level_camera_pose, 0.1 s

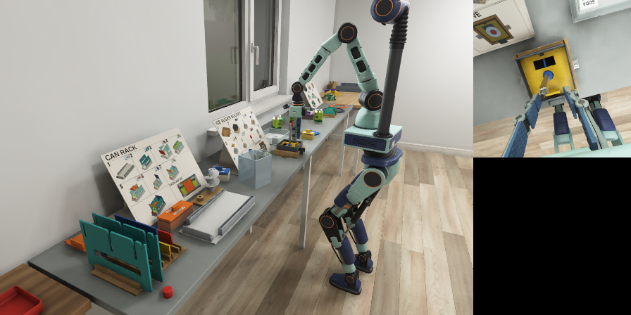R 338 511 1681, 1 100 -1, 49 1 87, 52. Base. Camera 620, -1 35 94, 100 2 0
R585628670501600499549501587052 B500500500

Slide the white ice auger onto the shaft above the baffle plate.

R584615670501600498549501587052
